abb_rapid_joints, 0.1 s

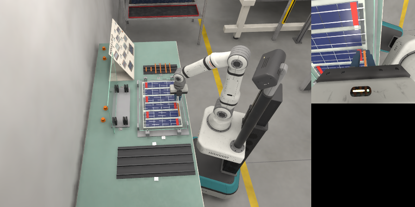R joints 6 -3 138 1 45 62, 363 -31 71, 0 1 -100, -94 -35 0, 18. Torso joints 425. Base. Camera 203 972 1322, 18 -58 -79, -95 -30 0
MoveAbsJ [6.4,-2.6,138.1,1.0,44.5,62.1], vmax, fine, tool0;
g_MoveTo 18.1;
Set_torso [424.7];
Set_base [0.0,0.0,0.0];

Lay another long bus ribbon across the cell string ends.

MoveAbsJ [14.5,1.5,133.5,0.5,45.2,54.4], vmax, fine, tool0;
Set_base [0.2,0.0,0.0];
